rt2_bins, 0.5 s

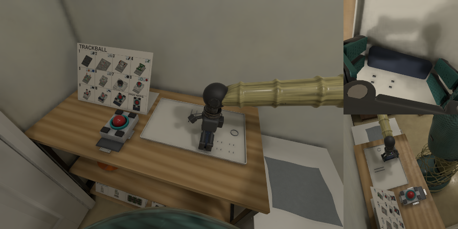R 576 2 816, 1 0 -100, 100 6 0, 112. Base. Camera 129 23 1374, 68 20 -70, 29 -96 0

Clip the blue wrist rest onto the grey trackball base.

0 128 129 128 128 128 130 39 128 128 128
